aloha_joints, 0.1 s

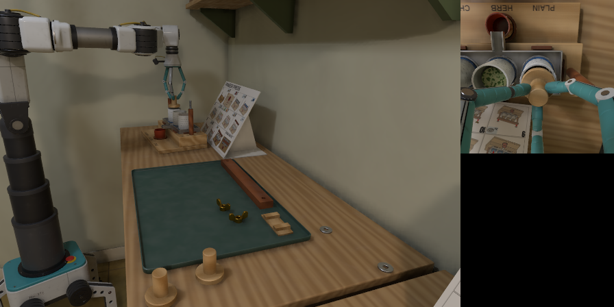R joints 89 15 -83 76 87 -96 14, 665 -10 193, 0 0 -100, 68 74 0, 21, tips 0 -16 199, 16 9 199, -14 8 199. Torso joints 431. Base. Camera -89 -1382 426, 60 74 -32, 78 -63 1
[1.548, 0.253, -1.451, 1.320, 1.511, -1.676, 0.236, 0.12, 0.000, -0.016, 0.199, 0.016, 0.009, 0.199, -0.014, 0.008, 0.199, 0.431, 0.000, 0.000, 0.000]

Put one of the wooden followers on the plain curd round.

[1.544, 0.253, -1.453, 1.321, 1.508, -1.672, 0.236, 0.03, 0.000, -0.006, 0.196, 0.003, 0.001, 0.194, -0.001, 0.000, 0.194, 0.431, 0.000, 0.000, 0.000]
